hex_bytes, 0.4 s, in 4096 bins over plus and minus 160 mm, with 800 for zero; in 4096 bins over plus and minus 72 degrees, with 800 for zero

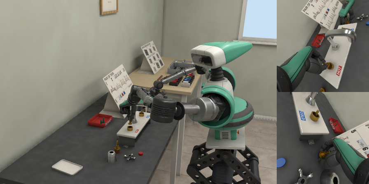R 59 791 1820, 0 100 0, -89 0 -45, 22, tips 14 28 124, 24 65 125, 6 64 125, -10 43 56, -22 42 51. L -31 672 1490, 1 100 0, 53 -1 -85, 0, tips 16 -36 124, 16 -55 126, 7 -44 66, -10 -42 59, -22 -41 53. Base. Camera 812, 1 33 94, 100 -2 0

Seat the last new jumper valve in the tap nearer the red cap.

800800800800800800ED08008008008008008008008008008008008008008008008067F88F6800800800FFC800800800800800800800800800800800800800800800800800800
